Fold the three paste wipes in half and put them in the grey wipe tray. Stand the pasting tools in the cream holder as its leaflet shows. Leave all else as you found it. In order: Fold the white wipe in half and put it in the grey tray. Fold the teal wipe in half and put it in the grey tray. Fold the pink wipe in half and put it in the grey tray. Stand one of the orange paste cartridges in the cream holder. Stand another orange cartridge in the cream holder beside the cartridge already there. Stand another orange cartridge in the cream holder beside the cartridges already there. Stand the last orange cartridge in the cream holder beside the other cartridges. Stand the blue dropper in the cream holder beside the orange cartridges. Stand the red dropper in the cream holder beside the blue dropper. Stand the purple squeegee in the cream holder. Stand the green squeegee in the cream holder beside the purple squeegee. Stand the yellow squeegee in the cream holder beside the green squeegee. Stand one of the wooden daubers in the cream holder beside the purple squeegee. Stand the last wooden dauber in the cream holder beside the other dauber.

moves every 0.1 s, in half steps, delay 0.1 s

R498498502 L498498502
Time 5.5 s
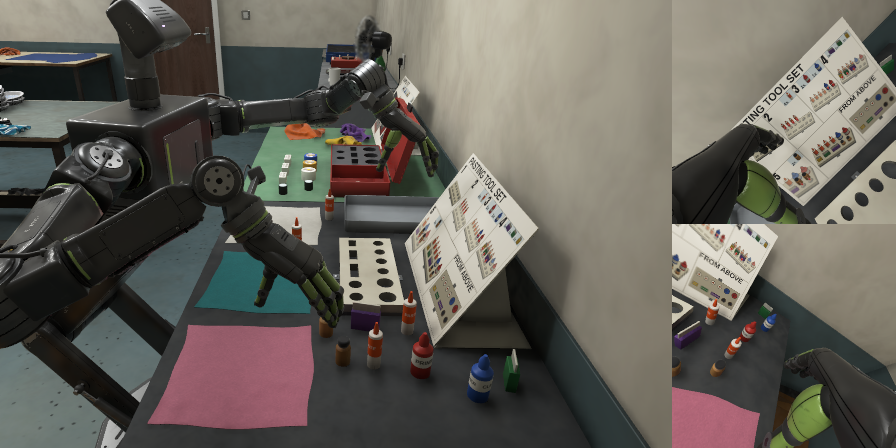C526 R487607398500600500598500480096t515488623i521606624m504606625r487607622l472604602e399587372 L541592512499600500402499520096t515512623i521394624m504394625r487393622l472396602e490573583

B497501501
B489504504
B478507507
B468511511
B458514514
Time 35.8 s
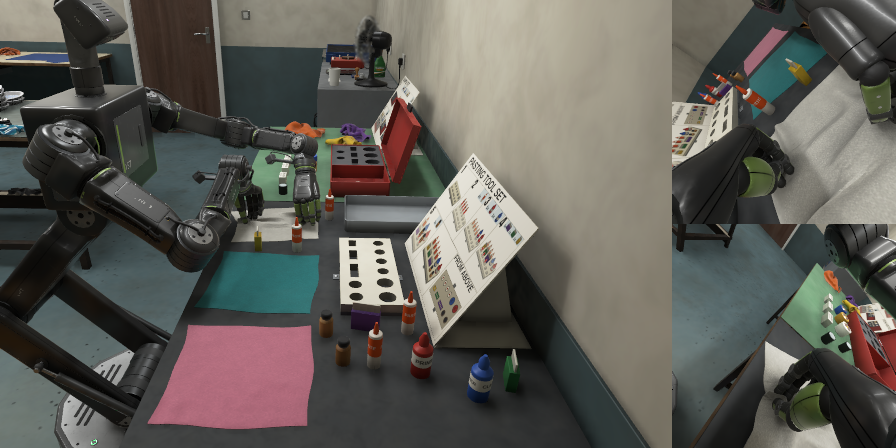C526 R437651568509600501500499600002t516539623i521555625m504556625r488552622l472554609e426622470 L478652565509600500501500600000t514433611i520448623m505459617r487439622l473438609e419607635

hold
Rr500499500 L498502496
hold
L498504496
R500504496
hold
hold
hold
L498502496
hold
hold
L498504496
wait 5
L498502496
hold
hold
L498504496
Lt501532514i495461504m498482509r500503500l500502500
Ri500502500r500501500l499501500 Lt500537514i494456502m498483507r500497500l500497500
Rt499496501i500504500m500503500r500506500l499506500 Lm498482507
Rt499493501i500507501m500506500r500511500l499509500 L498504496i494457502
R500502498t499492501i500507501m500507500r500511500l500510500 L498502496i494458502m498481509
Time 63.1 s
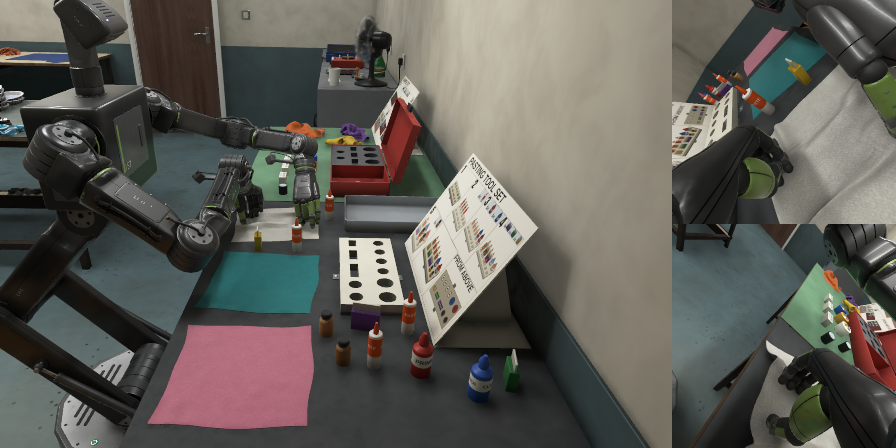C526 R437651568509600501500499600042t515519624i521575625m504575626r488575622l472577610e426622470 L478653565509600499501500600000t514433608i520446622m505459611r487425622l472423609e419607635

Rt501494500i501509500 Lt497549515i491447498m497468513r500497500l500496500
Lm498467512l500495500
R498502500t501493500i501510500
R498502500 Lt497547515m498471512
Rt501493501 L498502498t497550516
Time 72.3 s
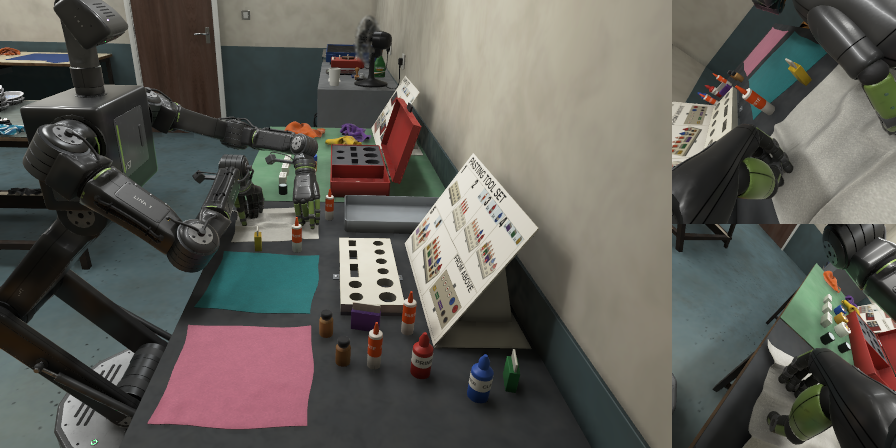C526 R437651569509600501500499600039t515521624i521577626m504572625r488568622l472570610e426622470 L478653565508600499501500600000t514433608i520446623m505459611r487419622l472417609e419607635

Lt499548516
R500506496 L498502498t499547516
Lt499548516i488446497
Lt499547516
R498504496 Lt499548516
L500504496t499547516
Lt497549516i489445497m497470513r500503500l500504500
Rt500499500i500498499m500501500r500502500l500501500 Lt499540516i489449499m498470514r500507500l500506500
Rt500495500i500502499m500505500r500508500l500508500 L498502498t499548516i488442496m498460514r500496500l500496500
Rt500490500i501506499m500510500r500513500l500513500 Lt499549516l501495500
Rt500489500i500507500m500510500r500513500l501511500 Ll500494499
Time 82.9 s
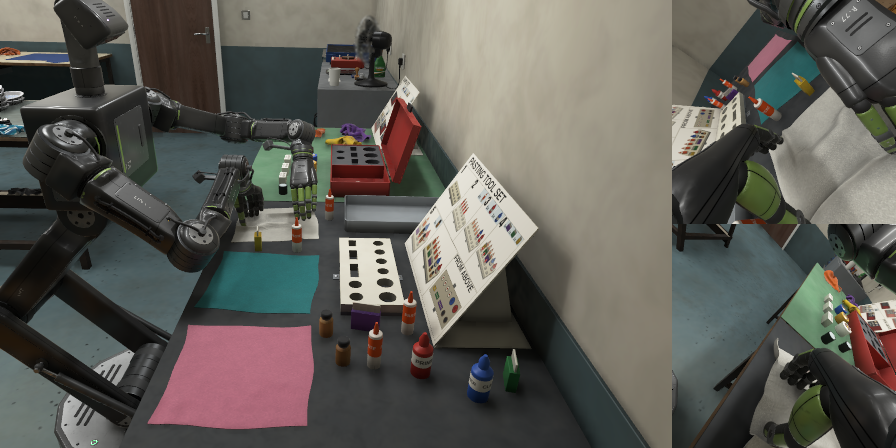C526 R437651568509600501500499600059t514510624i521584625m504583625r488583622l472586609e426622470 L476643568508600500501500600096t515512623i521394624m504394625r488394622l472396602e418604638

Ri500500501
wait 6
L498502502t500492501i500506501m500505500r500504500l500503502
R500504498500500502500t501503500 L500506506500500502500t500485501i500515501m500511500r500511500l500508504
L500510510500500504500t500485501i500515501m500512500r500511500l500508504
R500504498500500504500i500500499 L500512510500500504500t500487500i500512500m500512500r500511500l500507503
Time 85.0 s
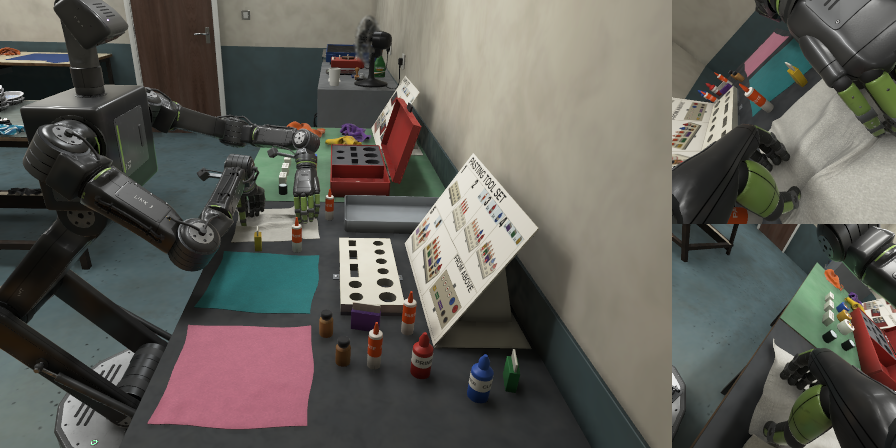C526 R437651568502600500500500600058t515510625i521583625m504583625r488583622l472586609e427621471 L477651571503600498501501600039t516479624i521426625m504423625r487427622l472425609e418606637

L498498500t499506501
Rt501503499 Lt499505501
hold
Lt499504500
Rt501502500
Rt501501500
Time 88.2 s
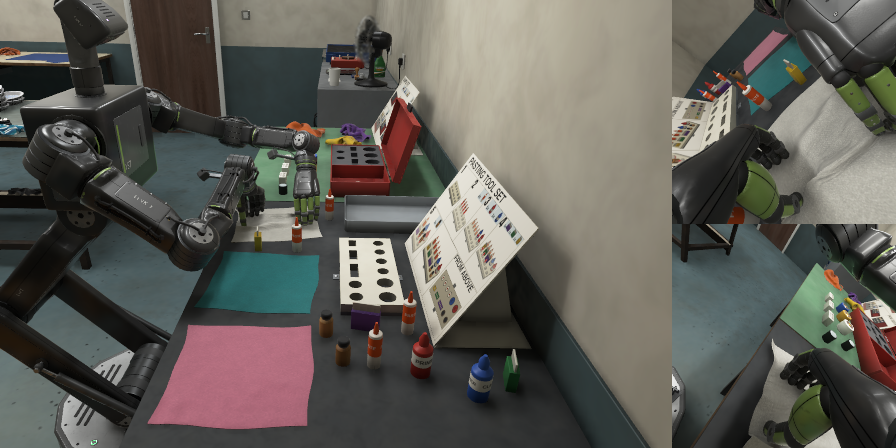C526 R437652568502600501500499600058t515511624i521583625m504584625r488584622l472586609e427621471 L477652571503600499501501600047t515484624i521423625m504423625r488423622l472420609e417607637

Rt501513499i500493500m500496500l500494500 Lt501487498i500506499m500504499
Rt501518498i500491500m500495499 Lt501482497i500508499m500505499r500505500l500505500
R498506498t501518498i500492500m500494500r500497500l500498500 Lt501484497i500507499m500505499r500503500l500503500
R498504500t501514498i500493499m500494499r500496500l500496500 L498502498t500491499i500505500m500504500r500504500l500504500
Rt500505500m500495500r500494500l500494500 L498502500t500499500m500503500r500504500l500505500
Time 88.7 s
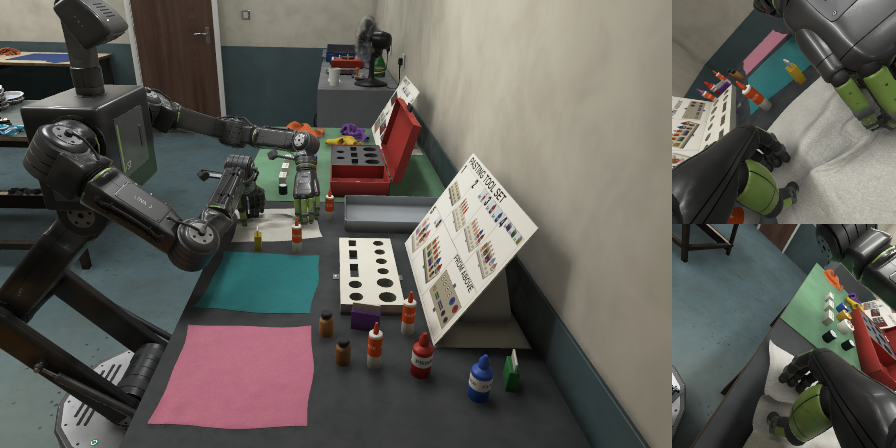C526 R437652568502600501500499600039t516524623i521576625m504579625r488578622l472580609e426621471 L477652571503600499501501600025t516469622i521430624m504428624r488429622l472427609e417607637

Rt500499501i500495500m500496500r500493500l500493500 Lt499503501i500503500r500504500
R498504496t499496501 L498504500t499504501m500502500r500504500l500504500
Rm500498500r500496500l500496500 Lt500504501i500502500
Rm500498500 Lt500504501
Rt500496501i500498500m500499500r499500500l501500500 Lt500505501i500501500m500499500r500499500l500499500
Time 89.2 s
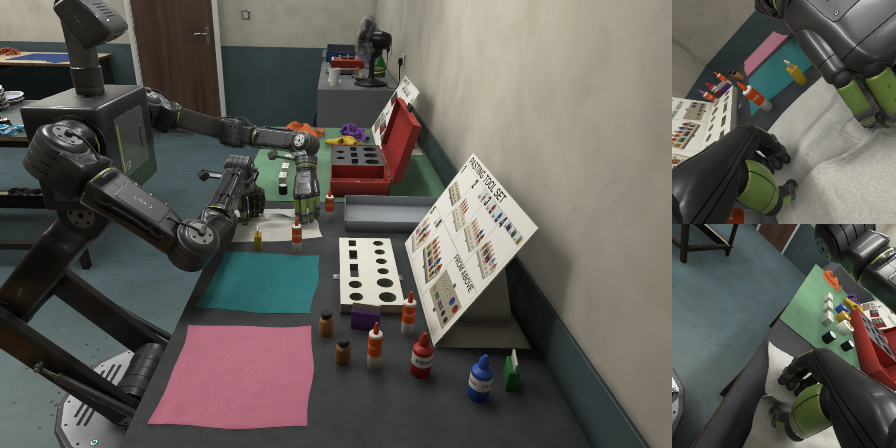C526 R437652569502600502500498600031t515528623i521574625m504573625r488569622l472571609e426622471 L477652571503600498501502600022t516469623i521431625m504432624r488436622l472434610e417607637

Rt500493501i500501500m500502500r500505500l500505500 Lt499507502i500499501m500497501r500495500l500495500
Rt500490501i500503500m500504501r500508500l500508500 Lt499509502i500497501m500496501r500492500l500492500
Rt500489501r500508500l500508500 L498504502
Rt500489501i500503500 L498504502t500509501i500496500m500498500
Rt499489501i500503500m500502500 Lt500510501
Rt499489501 Lt500511501i501496500
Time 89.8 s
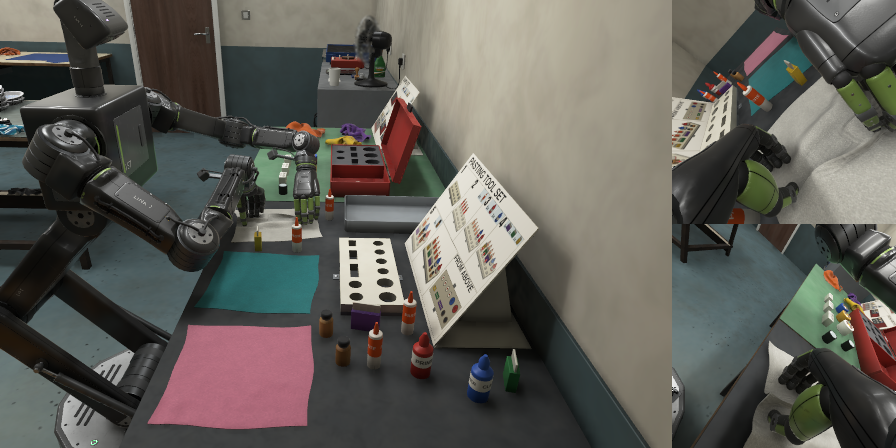C526 R437652569502600501500499600039t515522623i521576625m504575625r487577622l472579609e426622471 L477652571503600498501502600029t515473623i521429625m504428625r488428622l472426610e417607637

Rt499493501i500499500m500500501r500498500l500498500 Lt500507501i501499500m500502500r500501500l501501500
Rt500496501i500501500m500501500r500497500l500497500 Lt500499501i500502500m500501500r500506500l501506500
Rt500503500i500498500m500499500r500495500l500494500 Lt501492499i500506499m500502499
Rt501509499i500495500m500497499 L498502502t501487497i499509498m500503499
Rt501514497i500493499m500496499 Lt501487497i500509498m500504499r500502500
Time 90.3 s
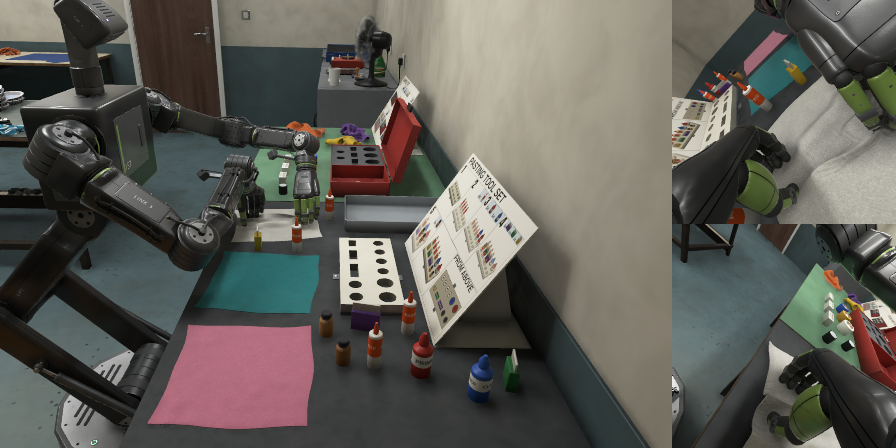C526 R437652569502600501500499600040t515521624i521577625m504576625r487574622l472576609e426621471 L477652571503600499501501600028t515472624i521429625m504429625r488432622l473431610e417607637

Rt501515497i500492499m500495499r500498500 L498502500l500501500
R498504498t501513497i500492499m500496500r500497500l500498500 L498502500t499510503i500499501m500501501r500499500l500499500
Rt500507499i500491499m500496500r500496500l500497500 Lt499508503i500498501m500499501r500502500l500502500
R498504494t500505499i500491499m500496500r500496500l500496500 L498504500t499509503i500499501m500501501r500501500l500501500
Rt500504500i500492499m500496500r500496500l500496500 L498504500t500499500m500501500r500503500l500503500
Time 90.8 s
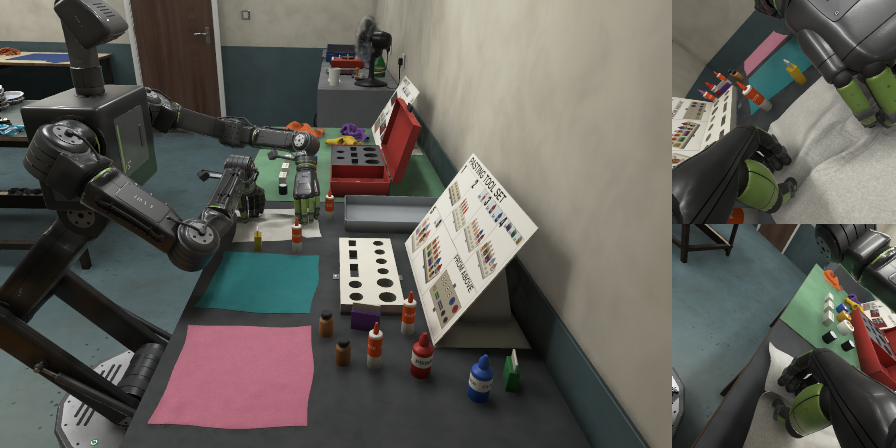C526 R437652569502600501500499600018t516538621i521571625m504570624r487569622l472572609e426622471 L477652571503600498501502600019t515467623i521434624m504433625r488434622l473432610e417607637

Ri500492499m500497500r500497500l500496500 Lt501492498i500503499m500503499
Rt500500501i500494499r500497500l500497500 L498504500t501488497i500506499m500504499r500502500l500502500
Ri500493499m500498500r500497500l500497500 L498502500t501489497
R498506496t500501500l500497500 Lt500492498i500507499r500501500l500502500
Rm500498500r500498500 L498504502t499511503i500497501m500500501l500501500
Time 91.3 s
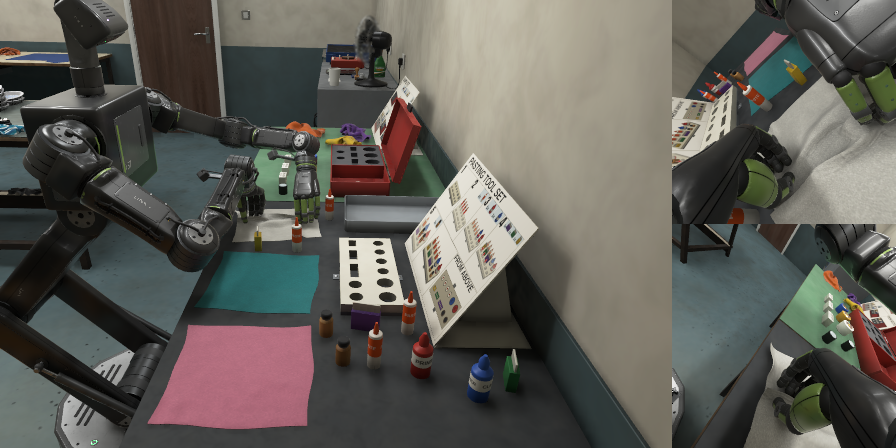C526 R437652569502600502500498600013t516539622i521569625m504565624r487564622l472566609e426622471 L477652571503600498501502600005t516456621i521436625m504437624r488437622l473435610e417607637

Rt501507498i500490498m500497499r500498500 Lt499509503i500499501r500502500l500502500
Rl500499500 Lt500501501i500503500m500501500r500503500l500502500
R500504494r500498500l500498500 Lt501488496i500507498m500503498
Rt500503499i499492498m500498500 Lt500504501i500501500m500502500r500501500
R500504494t500503499r500498500 Lt499506502m500499501r500501500l500501500
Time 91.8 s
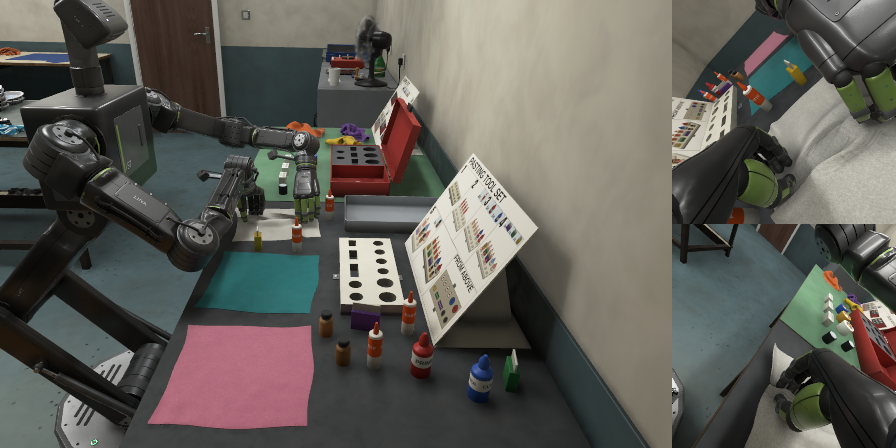C526 R437652569502600502500498600004t517544620i521564625m504562624r488561622l472563609e426622471 L477652571503600498501502600006t516458622i521437625m504438624r488440622l473438610e417607637

Rt500503499i499494499l501499500 L498502502t500502501i500502500m500500501
R500504496t500504499i500494499m500497500 Lt499504501i500500501m500501500r500499500l500499500
R500506496r500499500l500499500 L498504500t500502501i500499500m501500500r500501500l500501500
Rt499502500i500495499r500499500l500498500 Lt500497499i500503499m500501499
Rt499503499r500498500 L498504500t500501500i500505500m500503500r500501500
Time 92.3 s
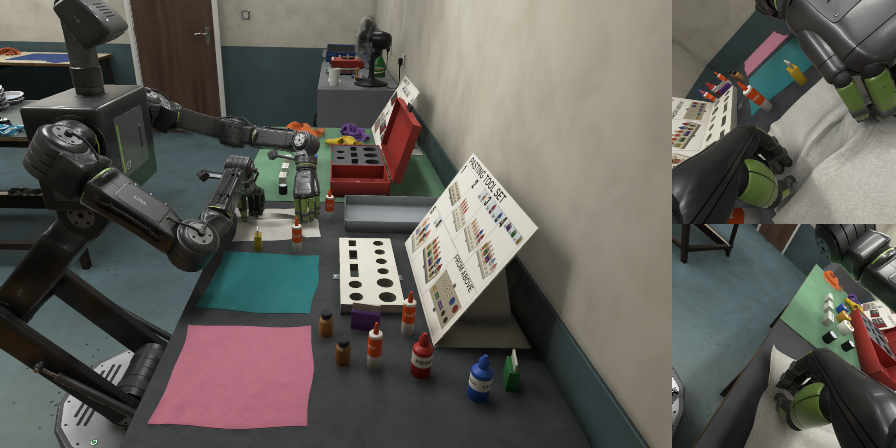C526 R437652569502600502500498600000t517545621i521560624m504561624r488559622l472561609e426622471 L477652571503600498501502600012t515464624i521436625m504439625r488441622l473439610e417607637

R498504494t500505498i500494498m500497499l500498500 Li500503500
Rt500506498 Lt500499500i500501500m500499501
Ri500493498m500497499 Lt500501501i500501500m500501501
Lt500497499i500504499m500501500r500503500l500503500
Rr500499500 Lt501491497i500508498m500504498r500504500
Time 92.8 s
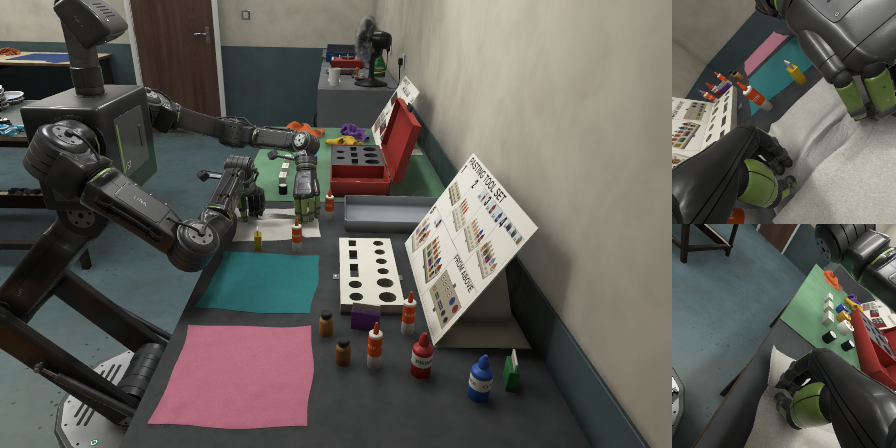C526 R437652568502600501500499600000t517546621i521561625m504559624r488557622l472559609e426622471 L477652571503600498501502600009t515463624i521437626m504441626r488442622l473440610e417607637

Rl500499500 Lt500500501i500503500m500502500r500501500l500501500
Rm500498500 L498502502t500500501i500503499m500501500r500501500l500502500
Lt499505502i500499500m500500501r500498500l500499500
Rt500506498i499492498 Lt500497499i500504499m500501500r500503500l500503500
Rr500499500 Lt501491497i499508498m500503499
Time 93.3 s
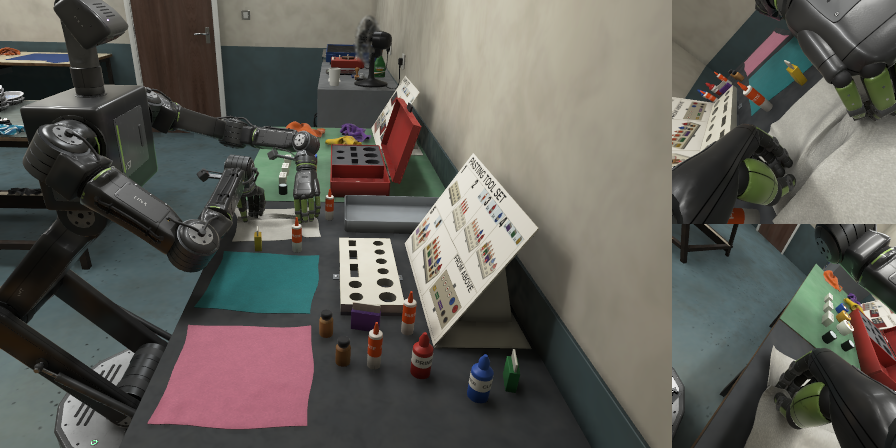C526 R437652568502600501500499600000t517546621i521561625m504558624r488556622l472558609e426622471 L477652571503600498501502600005t515461624i521438625m504443625r488444622l472442610e417607637

Rm501497499l500499500 L498504500t502486494i499511497m500504498
Rt500507497i500491497 Lt501490496
Rr500499500 Lt499507503i500498501m500500501r500503500l500503500
Lt499507504m500502502r500506500l500506500
Lt499504503m500503501
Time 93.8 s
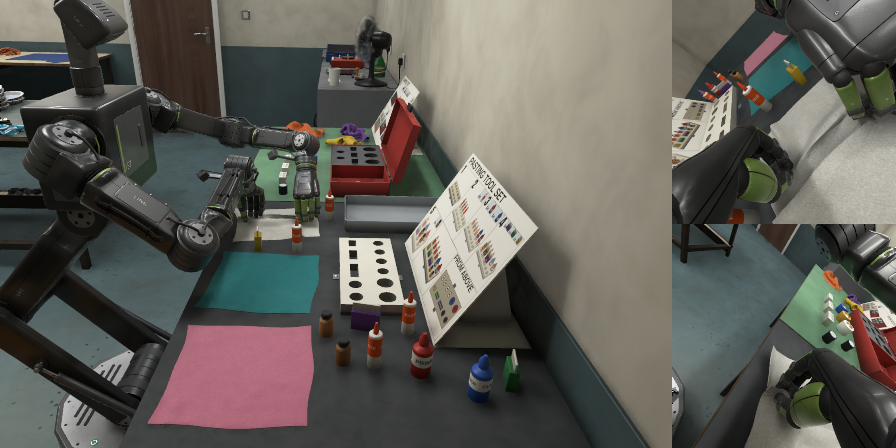C526 R437652568502600502500498600000t517546621i521560625m504558624r488555622l472557609e426622471 L477652571503600498501502600000t516455622i521441625m504446625r488448622l472446610e417607637

R500504496 Lt500499501m500505500
Lt500496500m500502499
Lt500496500
Lt500496500
Lt500496498i500503499m500503499r500498500l500498500
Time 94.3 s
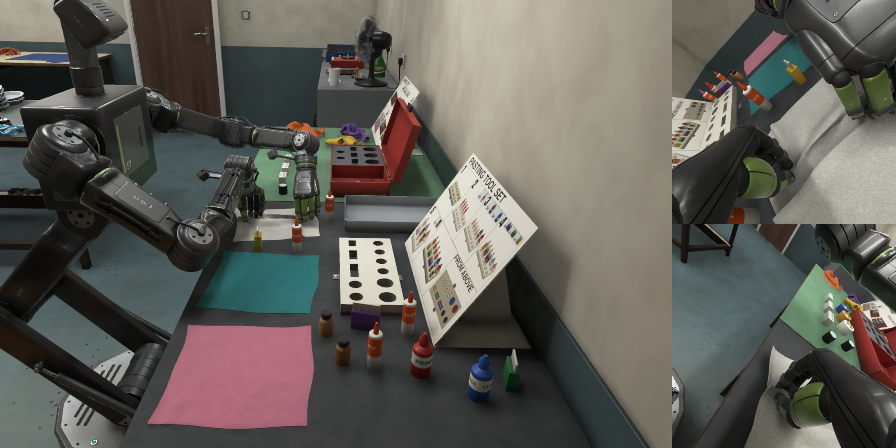C526 R437652569502600501500499600000t517546621i521560625m505557624r488555622l472557609e426622471 L477652571503600498501501600000t515456625i521440625m504448625r488453622l472451610e417607637

L498502498t501490495i500507498m500505498
Lt502484493i500510497m501506498
hold
L498502500t501489495
hold
hold
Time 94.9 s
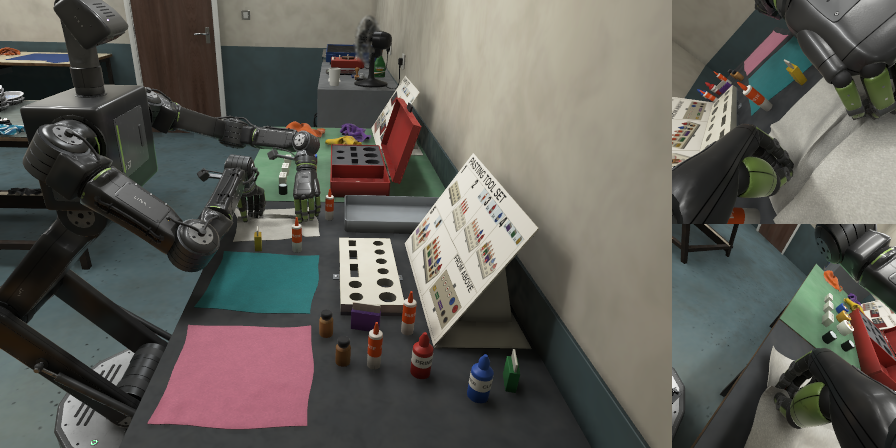C526 R437652568502600501500499600000t517546621i521560625m505557624r488555622l472557609e426622471 L477652571503600498501502600000t516450622i521441625m505451625r488451622l472449610e417607637

L498492500
L498482500
L498474498
L498474498
L498482498
hold
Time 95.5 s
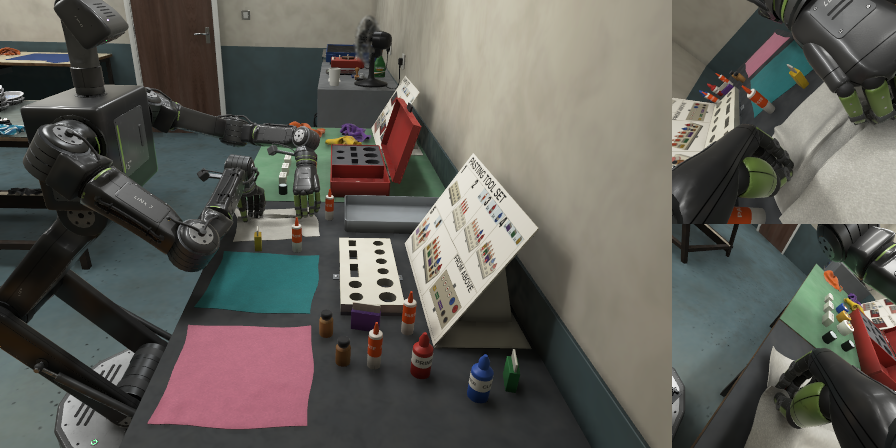C526 R437652569502600501500499600000t517546621i521560625m505557624r488555622l472557609e426622471 L477648572503600499501501600000t516450622i521441625m505451625r488451622l472449610e418606637

L498496498m500503498r500498500l500498500
hold
Lt500491496i499508497
Lt500503500i499500499m499493501r499491501l498491502
Lt499527503i500483501m499480503r499477502l498480503
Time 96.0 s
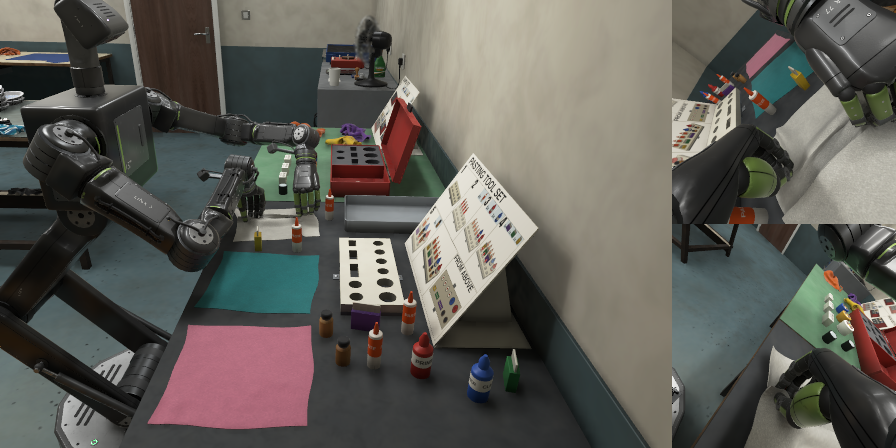C526 R437652569502600501500499600000t517546621i521560625m505557624r488555622l472557609e426622471 L477647572503600499501501600000t516451622i521441625m504450624r488447622l472445610e418605637

Lt499540503i500472501m500462503r500468500l500469500
Lt499538501i500475500m500471500r501476499l502475498
Lm501482498l502485497
Lm500494498r500493499l501493498
Lt500503500
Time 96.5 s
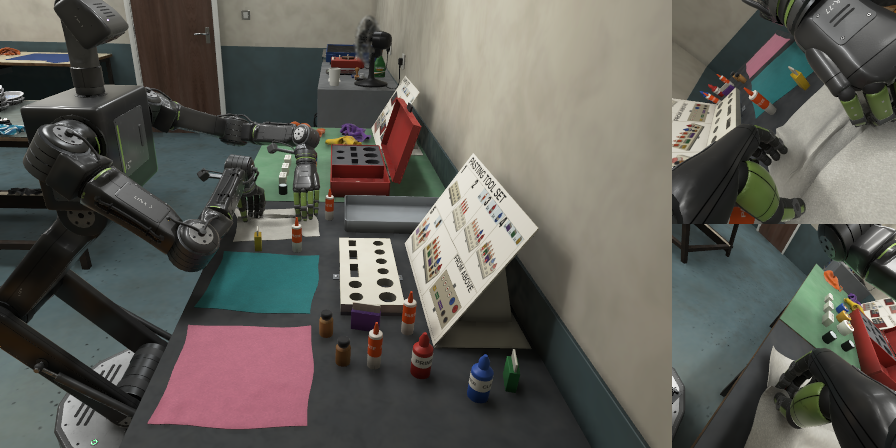C526 R437652569502600501500499600000t517546621i521560625m505557624r488555622l472557609e426622471 L477647572503600499501501600065t515493624i521413625m504413626r488415622l472413610e418605637

hold
hold
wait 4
L498504498
L496512498
L496514498
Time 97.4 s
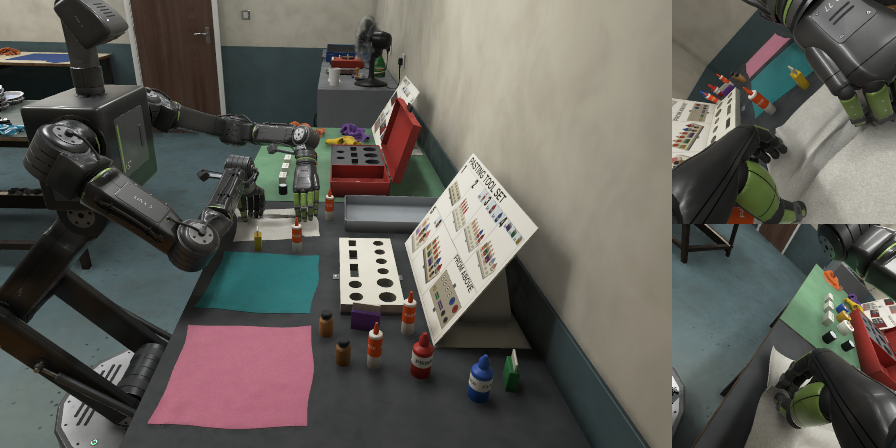C526 R437652568502600501500499600000t517546621i521560625m505557624r488555622l472557609e426622471 L477649571503600499501501600067t515494625i521413625m504412625r487412622l472411609e418606637

L496512498
L496508498
hold
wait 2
L498498498
L498502498
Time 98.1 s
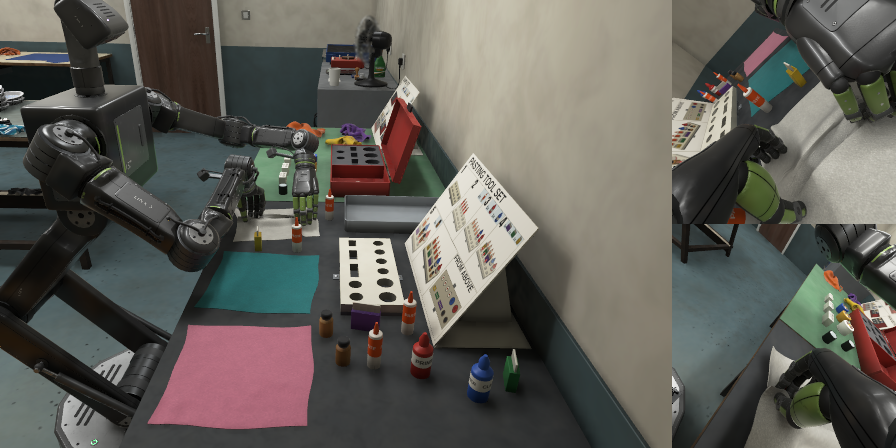C526 R437652569502600501500499600000t517546621i521560625m505557624r488555622l472557609e426622471 L476651571503600499501501600067t515494625i521413625m504412625r487412622l472411609e417607637

L498504498
L500504498
L500504498
L498506498
L498506498
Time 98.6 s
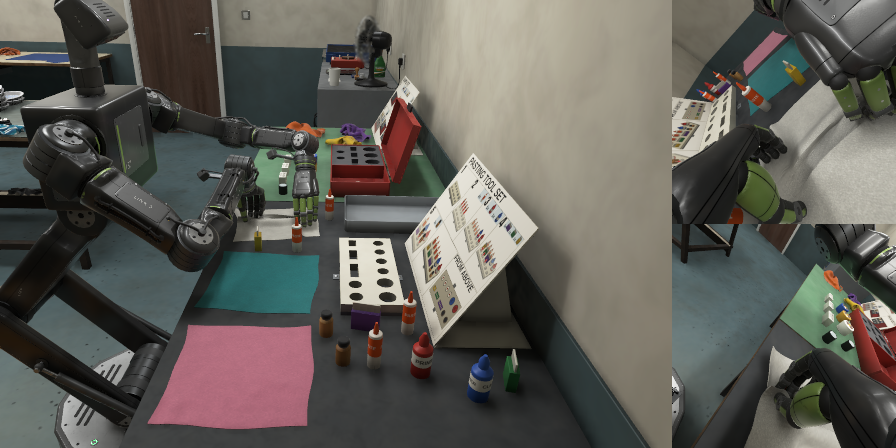C526 R437652568502600501500499600000t517546621i521560625m505557624r488555622l472557609e426622471 L476652571503600499501501600067t515494624i521413625m504412625r487412622l472411609e417607637

hold
Lt500499500
L498506500
Lt500496500i500502500m500501500r500506500l500505500
Lt500489500i500506500m500503500l500505500
Lt501482499i500509500m500505499l500504499
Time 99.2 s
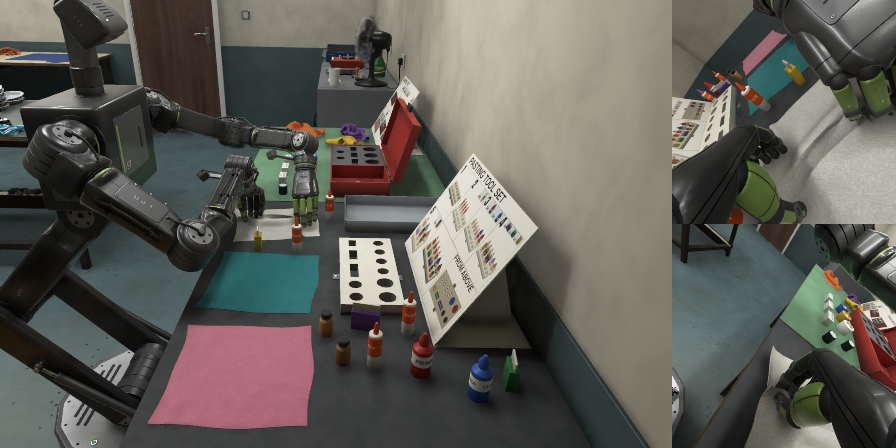C526 R437652568502600501500499600000t517546621i521560625m505557624r488555622l472557609e426622471 L476652571504600499501501600066t515494624i521414625m504413625r487416622l473417611e417607637

Lt501480499i500510500m500506500r500502500
Lt501480499i500509500m500505500r500503500l499501498
L498504496i500508500m500505500r500505500l500503499
Lt501488498i500507499m500505499r500507500l500506500
Lt501493499m500505500r500507500l500506500
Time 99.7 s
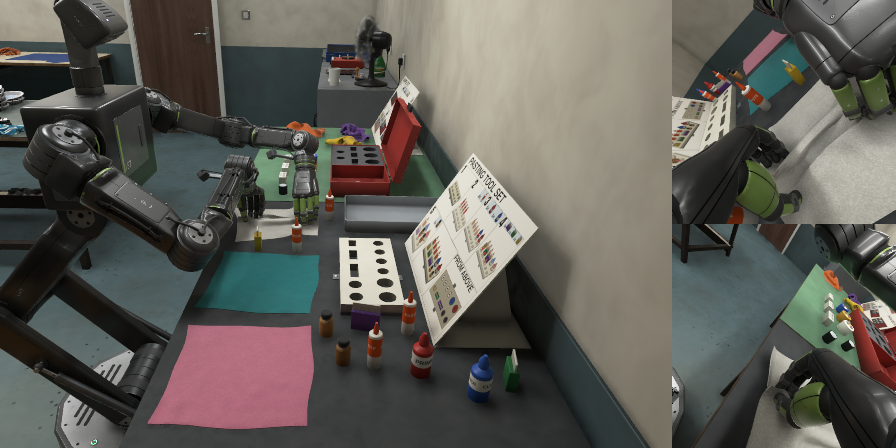C526 R437652569502600501500499600000t517546621i521560625m505557624r488555622l472557609e426622471 L476652572504600499501501600044t515480624i521423626m504421625r487421622l473420609e417607637

Lm500503500r500504500
Lt500501500i500500501m500500501r500499500l500499500
L498506498t500505501i500496501m500498501r500495500l500495500
Lt500507501i500495501m500497501r500495500l500494500
Lt500507501i500494500m500498500
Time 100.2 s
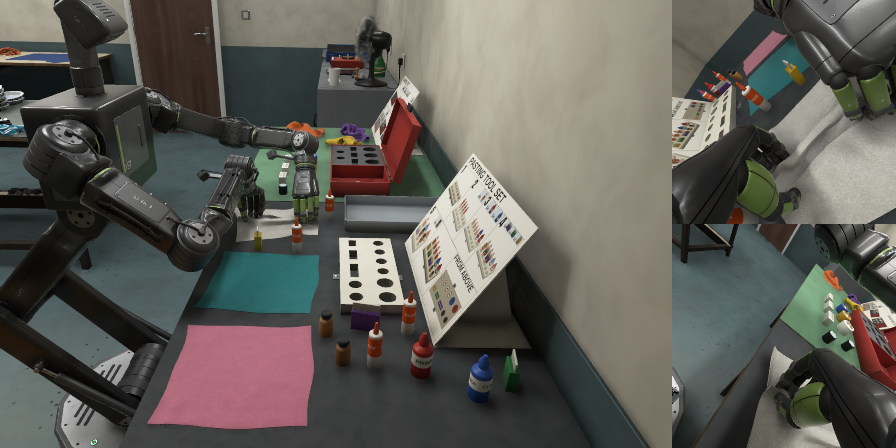C526 R437652568502600501500499600000t517546621i521560625m505557624r488555622l472557609e426622471 L477652571504600499501501600040t515479624i521426625m504423626r487422622l472420609e417607637

Lt500508501i500494500
L498506500t500509501i500495500
Lt500509501
Lt500507501i500503500m500502500r500502500l500502500
Lt500499500i500502500m500501500r500505500l500506500
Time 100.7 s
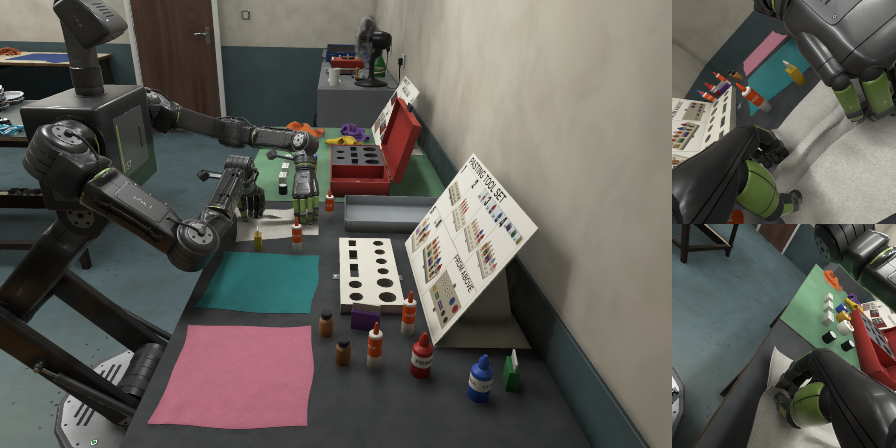C526 R437652568502600501500499600000t517546621i521560625m505557624r488555622l472557609e426622471 L477652571504600499501501600046t515482624i521420625m504421625r487421622l472419609e417607637

L498506504t500492499i500504500m500502500
Lt501488498i500506499m500503499r500504500l500504500
L498504500t501485497i500508499m500505499l500502500
Lt501485497i500508499m500505499r500502500l500502500
Lt501486497i500506499m500505499r500503500l500503500
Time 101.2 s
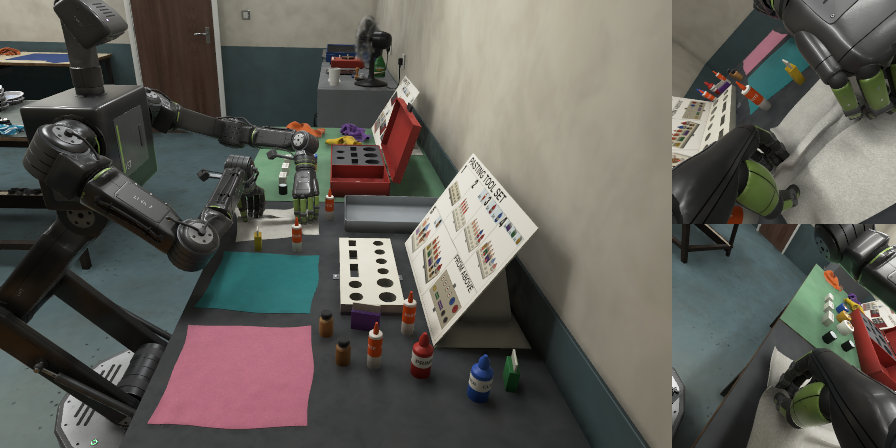C526 R437652569502600501500499600000t517546621i521560625m505557624r488555622l472557609e426622471 L477652572503600499501501600030t516472623i521427625m504426625r488427622l472425609e417607637

L496504498i500506500m500504500r500504500l500504500
Lt500499500i500503500r500504500l500504500
L498504502t499503501r500504500l500503500
L498506502t499505502i500501500l500503500
Lt499505502
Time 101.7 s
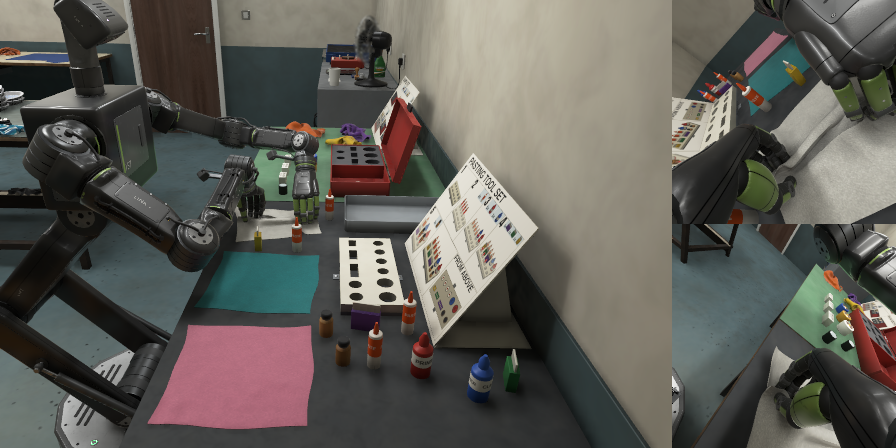C526 R437652568502600501500499600000t517546621i521560625m505557624r488555622l472557609e426622471 L477652571503600498501502600021t516466622i521430625m504430625r488433622l472431609e417608637

Lt499504501l500501500
Lt499506501i500500501r500499500l500498500
Lt500504501i500499500m500499500r500501500l501500500
Lt500497500i500502500m500501500
Lt501489498i500506499m500503500r500501500l500501500
Lt501486496m500504499
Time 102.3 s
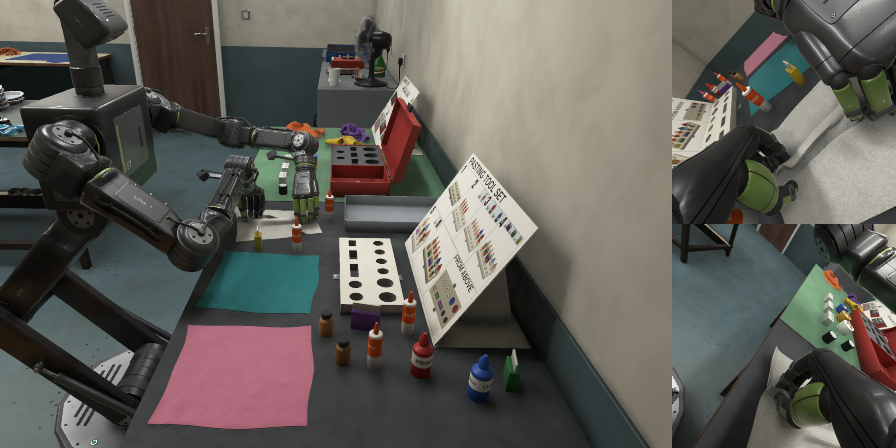C526 R437652569502600501500499600000t517546621i521560625m505557624r488555622l472557609e426622471 L476652571503600498501502600024t515469623i520430625m504430625r488434622l473431609e417608637

Li500508498m500504499r500501500l500501500
Lt500493498i500508498m500503499r500502500l500502500
Lm500502500
Lt500498500
L498506502t500498499i500507499m500502500r500501500l500502500
Lt500497499r500502500
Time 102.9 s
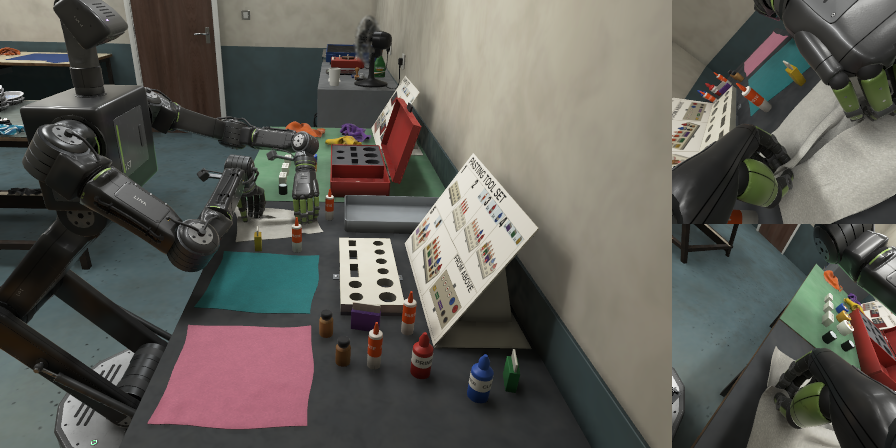C526 R437652568502600501500499600000t517546621i521560625m505557624r488555622l472557609e426622471 L476652571503600498501502600005t516456620i521435624m504436624r488437622l472435609e417608637

hold
L498508504i500506499m500502500l500501500
Lt500497499m500502500
L498506504i500507499r500501500l500501500
Lt500496499m500503500
Lm500503499l500501500
Lt500496499i500508498r500501500l500501500
Lt500496499m500503499r500502500l500502500
hold
hold
Lt500495498i500508498m500503499
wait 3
R498490496 L498492504
R498474496 L498474504
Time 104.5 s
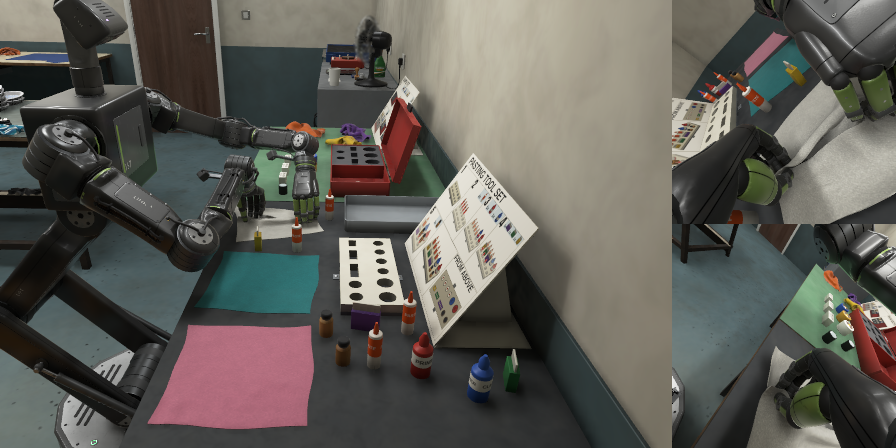C526 R437652568502600501500499600000t517546621i521560625m505557624r488555622l472557609e426622471 L476652571503600498501502600002t517454621i521436625m504437624r488440622l472438609e417608637

R498456498 L498452500r500501500l500501500
R498444500 L496442498m501503500
R498436500 L496436498
R498434500 L498434498502500498500t500495498
R498434500 L500432498i500505499
